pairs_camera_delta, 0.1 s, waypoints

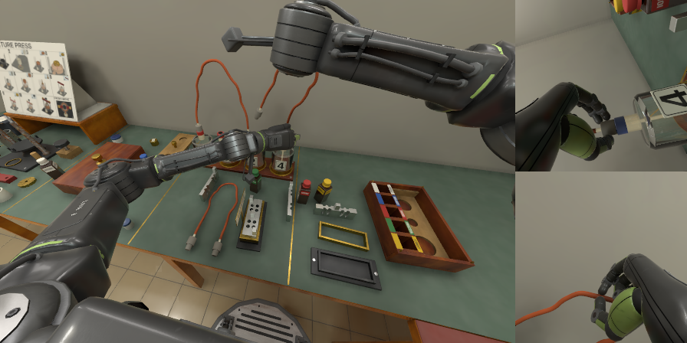R 87 -267 411, 16 1 99, 17 -99 -1, 0, tips 18 37 107, 19 54 108, 7 45 63, -10 43 56, -22 42 51. L 97 -118 599, 26 -37 89, -96 -3 27, 21, tips 14 -27 124, 24 -62 126, 7 -64 126, -10 -43 56, -22 -42 51. Base. Head 13 45. Camera 510, 0 -71 -71

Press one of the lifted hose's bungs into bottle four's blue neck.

R: position x=+0 y=+0 z=+1 rotation rx=-0.3 ry=+0.0 rz=+0.0 grip=+1 thumb thumb_x=+1 thumb_y=+8 thumb_z=-4 index index_x=+1 index_y=-6 index_z=-3 middle middle_x=+0 middle_y=+0 middle_z=+0 ring ring_x=+0 ring_y=+0 ring_z=+0 little little_x=+1 little_y=+0 little_z=+1 | L: position x=-11 y=+16 z=-24 rotation rx=+0.4 ry=+0.1 rz=+0.1 grip=+34 thumb thumb_x=+1 thumb_y=+15 thumb_z=+0 index index_x=+0 index_y=-20 index_z=+0 middle middle_x=-1 middle_y=-18 middle_z=-1 ring ring_x=+0 ring_y=+3 ring_z=+5 little little_x=+1 little_y=+2 little_z=+5 | base forward=+0 left=+0 turn_left=+0.0 | head pan=-0.2 tilt=+0.0
